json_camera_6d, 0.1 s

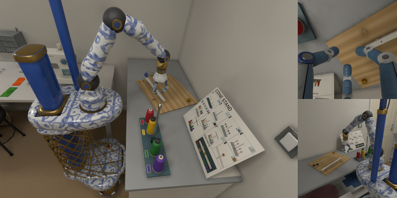R 63 -58 993, -8 73 67, 56 -52 64, 37, tips 0 -27 147, 23 13 147, -23 13 146. Base. Camera 1603, 9 -75 -66
{"arm": {"position": [0.063, -0.058, 0.993], "rotation": [-0.822, -0.433, 0.371, 0.564, -0.523, 0.639], "gripper": 0.037, "thumb": [0.000, -0.027, 0.147], "index": [0.023, 0.013, 0.147], "middle": [-0.023, 0.013, 0.146]}, "base": [0.000, 0.000, 0.000]}

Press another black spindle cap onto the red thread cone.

{"arm": {"position": [0.075, -0.083, 1.039], "rotation": [-0.807, -0.444, 0.389, 0.587, -0.531, 0.611], "gripper": 0.037, "thumb": [0.000, -0.026, 0.146], "index": [0.023, 0.013, 0.147], "middle": [-0.023, 0.013, 0.147]}, "base": [0.000, 0.000, 0.000]}
